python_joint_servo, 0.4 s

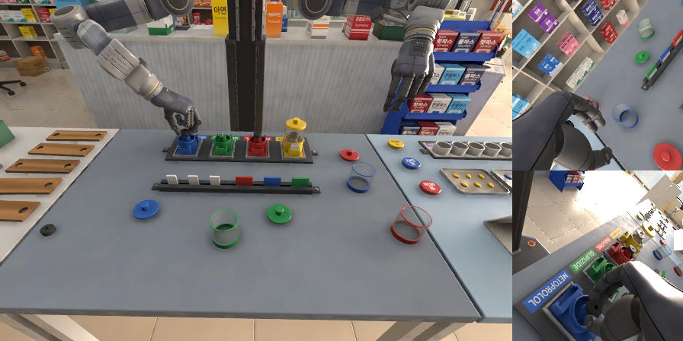R joints 66 75 -101 104 108 -70 -73, 355 -171 76, -1 0 -100, -25 97 0, 19, tips 15 29 124, 24 63 125, 6 64 125, -10 41 61, -21 40 55. L joints 95 87 -82 106 96 -62 -10, 425 373 203, 0 0 -100, -93 36 0, 29, tips 15 -25 125, 23 -69 126, 6 -69 125, -10 -40 66, -21 -39 60. Torso joints 566. Base. Camera 982 36 445, -77 1 -64, 0 100 2
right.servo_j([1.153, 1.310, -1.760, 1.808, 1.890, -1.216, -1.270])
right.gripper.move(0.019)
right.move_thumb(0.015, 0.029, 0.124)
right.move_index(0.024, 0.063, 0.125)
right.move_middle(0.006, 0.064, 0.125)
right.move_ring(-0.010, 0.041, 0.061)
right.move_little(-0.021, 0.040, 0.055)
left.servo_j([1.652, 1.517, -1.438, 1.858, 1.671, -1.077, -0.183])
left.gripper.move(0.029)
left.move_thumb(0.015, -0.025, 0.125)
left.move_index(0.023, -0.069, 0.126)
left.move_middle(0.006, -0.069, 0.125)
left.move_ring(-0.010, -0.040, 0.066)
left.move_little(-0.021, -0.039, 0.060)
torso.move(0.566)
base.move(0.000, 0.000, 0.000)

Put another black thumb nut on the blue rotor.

right.servo_j([1.402, 1.311, -1.898, 2.115, 1.389, -0.825, -0.354])
right.gripper.move(0.003)
right.move_thumb(0.017, 0.045, 0.120)
right.move_index(0.023, 0.056, 0.123)
right.move_middle(0.006, 0.056, 0.123)
right.move_ring(-0.010, 0.041, 0.060)
right.move_little(-0.021, 0.039, 0.055)
left.servo_j([1.649, 1.517, -1.439, 1.857, 1.670, -1.076, -0.181])
left.move_thumb(0.016, -0.025, 0.125)
left.move_middle(0.006, -0.068, 0.125)
left.move_little(-0.021, -0.039, 0.059)
